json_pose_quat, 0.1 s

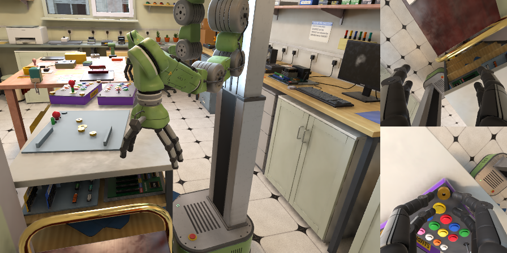R 304 -594 82, 9 7 -99, -62 79 0, 34, tips 18 -25 147, 18 25 147, -18 25 147, -18 -25 146. L 417 462 139, 0 0 -100, 79 -62 0, 126, tips 18 74 147, 18 -74 147, -18 -74 147, -18 74 147. Base. Camera 536 1050 494, -33 -85 -41, -94 34 3
{"right": {"position": [0.304, -0.594, 0.082], "rotation": [0.053, -0.326, 0.944, 0.017], "gripper": 0.034, "thumb": [0.018, -0.025, 0.147], "index": [0.018, 0.025, 0.147], "middle": [-0.018, 0.025, 0.147], "ring": [-0.018, -0.025, 0.146]}, "left": {"position": [0.417, 0.462, 0.139], "rotation": [0.000, -0.899, -0.438, 0.001], "gripper": 0.126, "thumb": [0.018, 0.074, 0.147], "index": [0.018, -0.074, 0.147], "middle": [-0.018, -0.074, 0.147], "ring": [-0.018, 0.074, 0.147]}, "base": [0.000, 0.000, 0.000]}

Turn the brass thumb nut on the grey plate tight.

{"right": {"position": [0.296, -0.588, 0.083], "rotation": [0.052, -0.559, 0.826, 0.037], "middle": [-0.018, 0.024, 0.147], "ring": [-0.018, -0.024, 0.146]}, "left": {"rotation": [-0.001, -0.899, -0.438, 0.001]}}
